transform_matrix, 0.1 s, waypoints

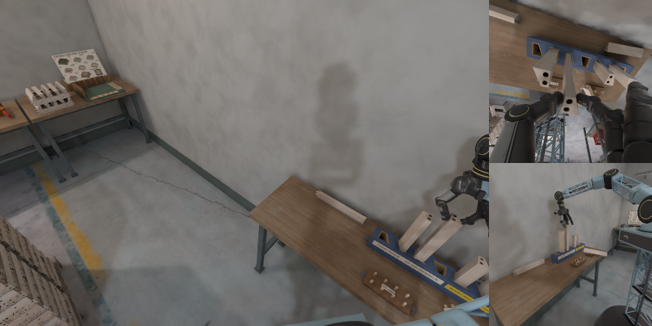R 420 -626 352, -19 8 -98, -62 -78 6, 20, tips 0 -24 175, 30 108 170, 0 19 177, -30 98 175. Base. Camera 25 192 1020, 76 -10 -64, -13 -99 0
matrix: 0.764 -0.617 -0.187 0.420 -0.615 -0.785 0.077 -0.626 -0.194 0.056 -0.979 0.352; gripper: 0.020; thumb: 0.000 -0.024 0.175; index: 0.030 0.108 0.170; middle: 0.000 0.019 0.177; ring: -0.030 0.098 0.175
base: 0.000 0.000 0.000

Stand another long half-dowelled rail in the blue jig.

matrix: 0.759 -0.624 -0.186 0.420 -0.621 -0.780 0.078 -0.626 -0.194 0.056 -0.979 0.350; gripper: 0.005; thumb: 0.000 -0.011 0.170; middle: 0.000 -0.001 0.170
